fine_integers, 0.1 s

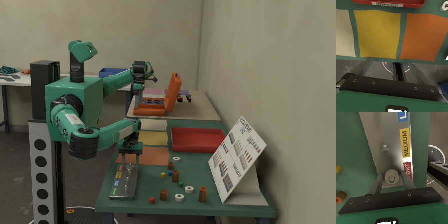R 392 -232 30, -1 0 -100, -99 -12 1, 52. L 351 181 239, 0 0 -100, 0 -100 0, 110. Base. Camera 684 -1715 713, -8 96 -26, 99 10 5
39194,-23159,3032,23426,-20864,-56,5232,35120,18119,23912,-31406,-8,37,11000,0,0,0

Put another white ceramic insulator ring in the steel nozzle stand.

39284,-23180,3652,23426,-20867,-63,5232,35116,18116,23894,-31408,-7,22,11000,14,-12,0
